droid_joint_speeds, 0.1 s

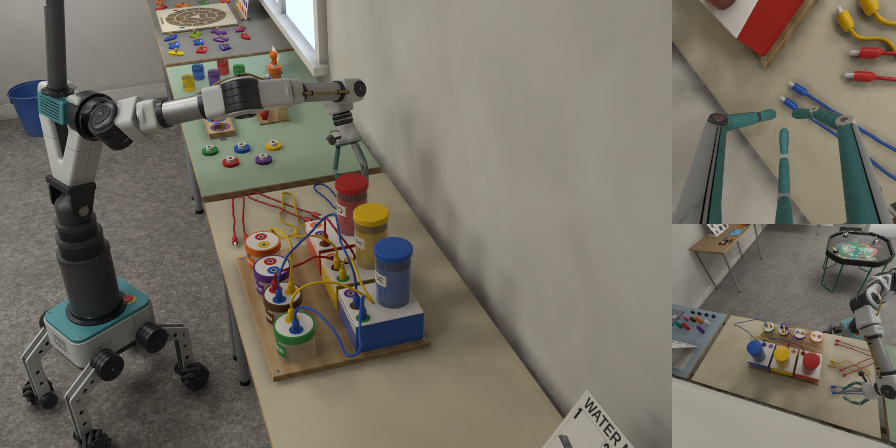R joints -44 123 33 63 -87 82 107, 580 -658 82, -15 -42 -90, 29 85 -44, 28, tips 0 -20 199, 18 10 200, -18 10 200. Torso joints 202. Base. Camera -890 -1962 1224, 61 58 -54, 68 -74 -3

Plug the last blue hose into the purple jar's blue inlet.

[-0.12, 0.02, -0.01, -0.04, 0.03, -0.11, 0.02, 0.84, 0.000, 0.000, 0.000, 0.000, 0.000, 0.000, 0.000, 0.000, 0.000, 0.000, 0.000, 0.000, 0.00]
